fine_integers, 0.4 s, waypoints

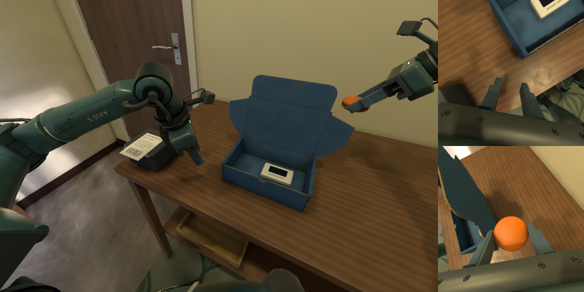R 604 -179 227, 26 55 -79, 91 -42 0, 57. L 424 186 109, 25 -20 -95, -81 -58 -9, 34. Base. Head 18 39. Camera 111 26 419, 74 23 -63, 30 -95 0
60439,-17918,22671,-22637,-14416,-7774,5668,42440,18573,10950,26944,-14139,4919,3447,0,0,0,3059,6802

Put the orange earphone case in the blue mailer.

52093,-17525,27893,-21848,-15506,-7277,5089,42431,18581,10948,26949,-14121,4931,3447,-3,3,1,3057,6800
